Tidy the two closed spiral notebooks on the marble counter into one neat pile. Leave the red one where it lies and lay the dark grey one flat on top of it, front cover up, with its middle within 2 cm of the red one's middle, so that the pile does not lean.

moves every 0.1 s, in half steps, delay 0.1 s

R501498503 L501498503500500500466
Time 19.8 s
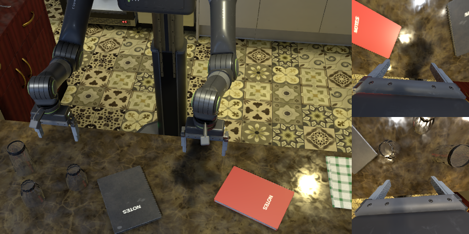C547 R401764477500600500401500514110e402735546 L517764461500600500401500514110e536735527

L491498499497502501500
L476498492492504502500
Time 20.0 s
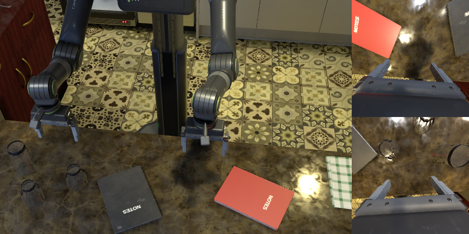C547 R401764477500600500401500514110e402735546 L516764460500600499401500515110e535735527

L450498483482506503500
L422500470471510505500
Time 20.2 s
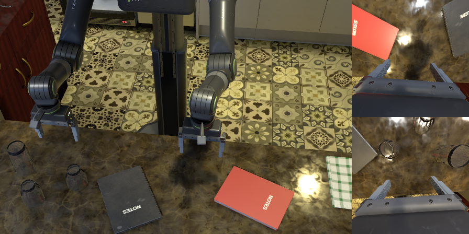C547 R401764477500600500401500514110e402735546 L512764458499600493401500517094e532735528

L398504463465514507500
L385508457461516509500
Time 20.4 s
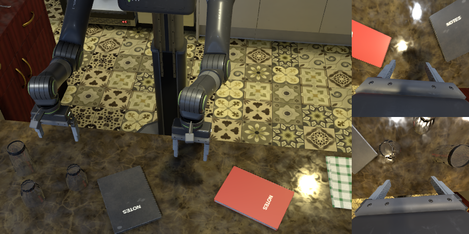C547 R401764477500600500401500514110e402735546 L501765453496598481402500522076e525737530

L382512455460516511500
L384520456462514512500
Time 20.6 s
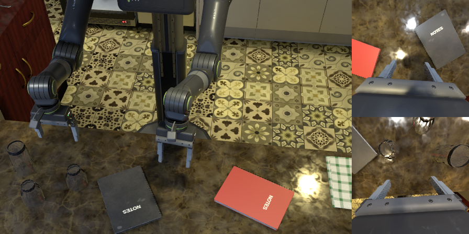C547 R401764477500600500401500514110e402735546 L488767448491594467404500528076e518737532

L387528458464514513500
L394538462467514512500
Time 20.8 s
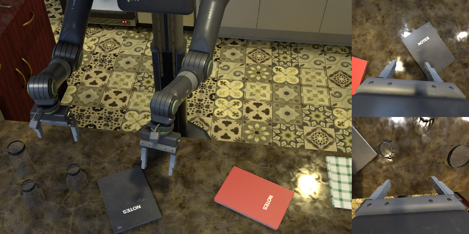C547 R401764477500600500401500514110e402735546 L475770443485588456406500533076e512737534

L409548469472510511500
L428556476478508510500
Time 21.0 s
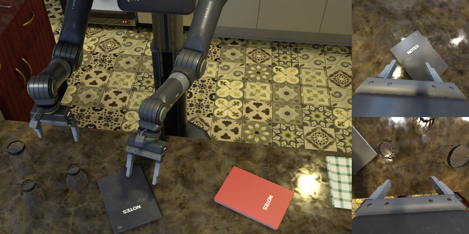C547 R401764477500600500401500514110e402735546 L464775439479583448407500537076e507736535

L451556484484506507500
L470550491
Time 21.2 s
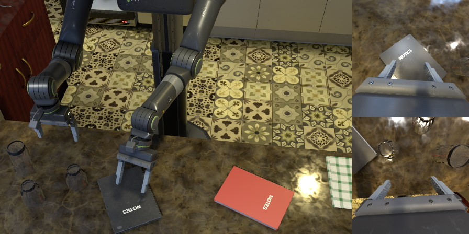C547 R401764477500600500401500514110e402735546 L458782436476579443408500539076e504733534

L487536499
L498520503499500502500
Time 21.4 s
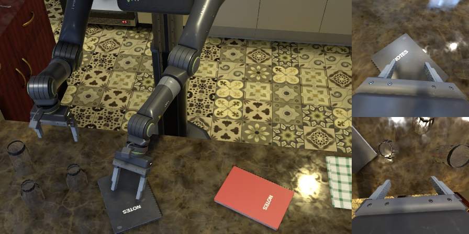C547 R401764477500600500401500514110e402735546 L456786435476578443408500539076e503730532

L504508505
hold
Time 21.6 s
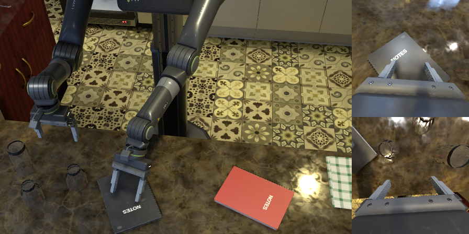C547 R401764477500600500401500514110e402735546 L455788435475578442408500539076e502729532

hold
hold
hold
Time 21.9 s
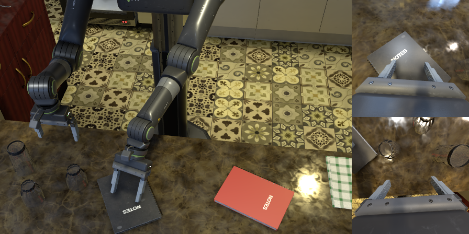C547 R401764477500600500401500514110e402735546 L456788435475578442408500539076e503729531

hold
L503500507
L503510507
L503520507
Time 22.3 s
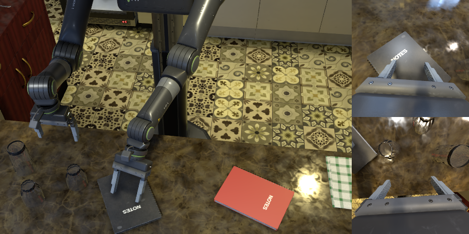C547 R401764477500600500401500514110e402735546 L455789435475578442408500539076e502728531

L505524508
L508528510
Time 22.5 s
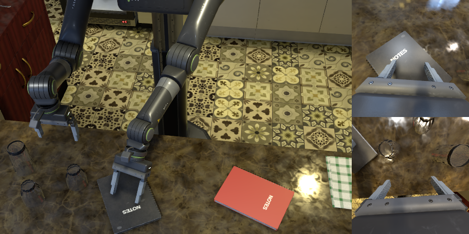C547 R401764478500600500401500514110e402735546 L455789435475577441408500539076e501724529

L509530512
L511534516506502499500
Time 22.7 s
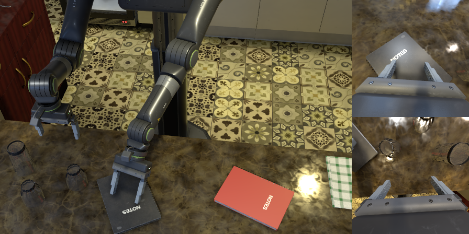C547 R401763478500600500401500514110e403734546 L455789435474576440408500539076e501722528

R500502496 L512534522506504499500
L517532529507506497500
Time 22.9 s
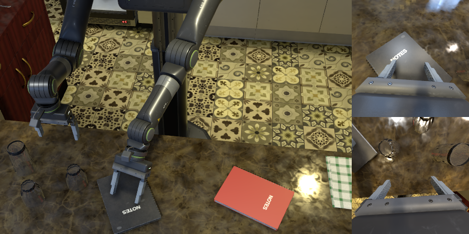C547 R401764478500600500401500514110e402734546 L455789435474576440408500540076e502727530

L522532544507510497500
R504496505 L530530558507512497500
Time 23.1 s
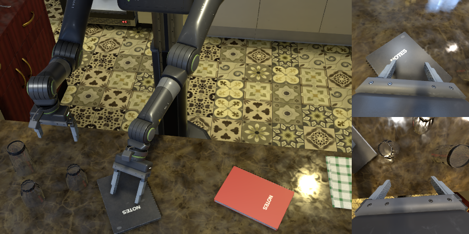C547 R400765477500600500401500514110e402734546 L455789436473575440409500541076e504734535

L536532567508516495500
L539532569508520495500
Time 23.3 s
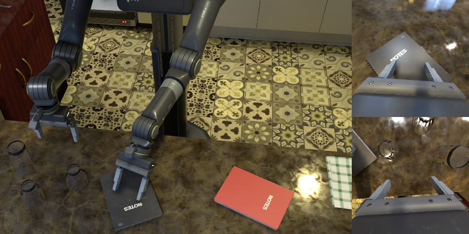C547 R401764477500600500401500514110e402735546 L458789441470575441411500545076e507742542

L546532574509522494500
L553534578509526494500
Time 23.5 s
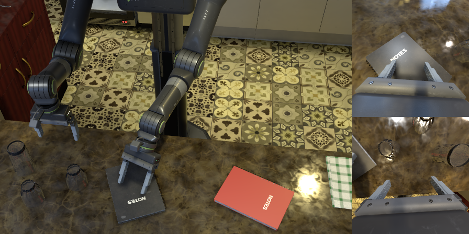C547 R401764478500600500401500514110e402735546 L462789447466575443414500552076e510749548

L560534578509528494500
L566534576509528494500
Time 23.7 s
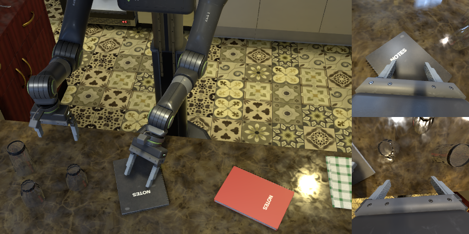C547 R400764478500600500401500514110e402734546 L466789455461575447420500559076e514754554

R504498500 L569536574507526493500
L573536572507528493500
